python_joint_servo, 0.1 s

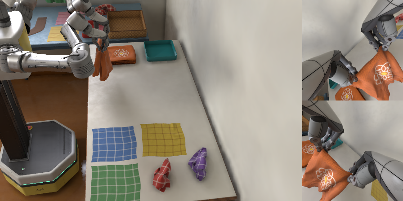R joints 89 48 -68 136 62 -96 100, 539 -32 297, 3 1 -100, 100 9 3, 1, tips 17 40 134, 27 56 136, 5 58 137, -11 51 132. L joints 130 65 -126 138 56 -41 95, 555 105 297, 3 -1 -100, -95 32 -3, 0, tips 17 -40 134, 26 -56 136, 5 -57 137, -11 -51 131. Torso joints 676. Base. Camera 534 -1576 1288, 14 72 -68, 98 -18 2
right.servo_j([1.558, 0.843, -1.192, 2.378, 1.080, -1.674, 1.739])
right.gripper.move(0.001)
right.move_thumb(0.017, 0.040, 0.134)
right.move_index(0.027, 0.056, 0.136)
right.move_middle(0.005, 0.058, 0.137)
right.move_ring(-0.011, 0.051, 0.132)
left.servo_j([2.277, 1.139, -2.208, 2.407, 0.985, -0.723, 1.666])
left.gripper.move(0.000)
left.move_thumb(0.017, -0.040, 0.134)
left.move_index(0.026, -0.056, 0.136)
left.move_middle(0.005, -0.057, 0.137)
left.move_ring(-0.011, -0.051, 0.131)
torso.move(0.676)
base.move(0.000, 0.000, 0.000)

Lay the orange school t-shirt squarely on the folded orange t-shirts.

right.servo_j([1.556, 0.849, -1.190, 2.381, 1.081, -1.672, 1.737])
right.gripper.move(0.000)
right.move_thumb(0.024, 0.086, 0.107)
right.move_index(0.017, 0.027, 0.120)
right.move_middle(0.005, 0.040, 0.127)
left.servo_j([2.278, 1.134, -2.205, 2.406, 0.987, -0.724, 1.669])
left.move_thumb(0.024, -0.087, 0.107)
left.move_index(0.017, -0.027, 0.120)
left.move_middle(0.005, -0.039, 0.128)
left.move_ring(-0.011, -0.052, 0.131)
base.move(-0.009, 0.052, 0.038)
